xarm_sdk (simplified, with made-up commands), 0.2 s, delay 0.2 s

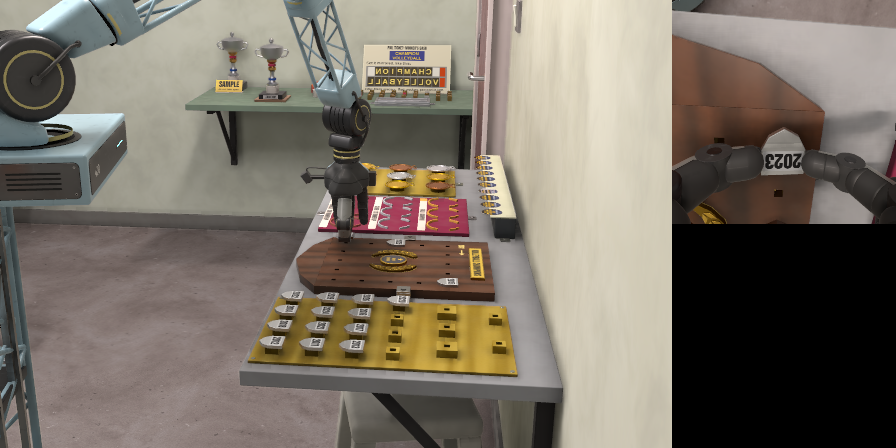R 614 442 32, 0 4 -100, 18 98 4, 29, tips 0 -28 158, 30 103 173, 0 24 160, -30 107 171. Base. Camera 469 -1408 651, 6 95 -30, 100 -7 0
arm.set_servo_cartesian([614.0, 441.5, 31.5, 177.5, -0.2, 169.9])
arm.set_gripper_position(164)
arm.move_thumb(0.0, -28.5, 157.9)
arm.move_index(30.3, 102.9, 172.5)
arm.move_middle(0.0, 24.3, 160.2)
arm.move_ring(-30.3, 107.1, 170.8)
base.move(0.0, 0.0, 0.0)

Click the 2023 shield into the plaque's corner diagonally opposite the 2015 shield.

arm.set_servo_cartesian([614.8, 440.8, 30.1, 176.2, -0.6, 169.6])
arm.set_gripper_position(83)
arm.move_thumb(0.0, -25.9, 156.9)
arm.move_index(30.3, 102.5, 172.7)
arm.move_middle(0.0, 19.3, 158.2)
arm.move_ring(-30.3, 111.9, 167.3)
base.move(0.1, 0.0, 0.0)
